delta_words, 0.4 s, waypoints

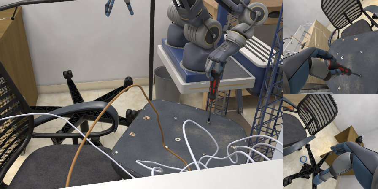R -89 337 1220, 0 100 0, -98 0 -18, 81, tips 13 -10 103, 18 89 104, 3 90 105, -11 90 102. L 239 438 854, -4 100 -3, 85 5 52, 21, tips 14 -20 104, 21 -52 105, 7 -55 105, -8 -36 47. Camera 1289, 0 51 86, 100 -1 0

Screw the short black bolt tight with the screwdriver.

R away 1 tipaway 0 L right 1 down 1 away 2 cw 36 tipright 1 close 15t500478493i499502499m498517492r500500500
